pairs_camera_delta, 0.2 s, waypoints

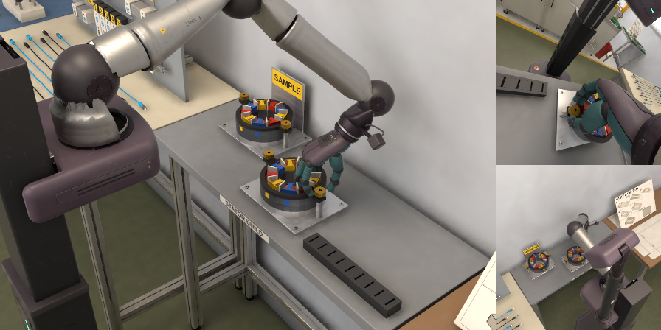R 160 51 1401, 3 81 59, -99 11 -11, 32, tips 15 23 125, 23 70 125, 6 70 125, -10 40 66, -21 39 59. Base. Camera 1806, -2 -81 -58

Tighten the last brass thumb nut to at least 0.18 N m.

position x=+1 y=+4 z=+3 rotation rx=-0.7 ry=-22.3 rz=-16.0 grip=+1 thumb thumb_x=+0 thumb_y=-1 thumb_z=+0 index index_x=+0 index_y=+0 index_z=+0 middle middle_x=+0 middle_y=+1 middle_z=+0 ring ring_x=+0 ring_y=+0 ring_z=-1 little little_x=+0 little_y=+0 little_z=+0 | base forward=+0 left=+0 turn_left=+0.0
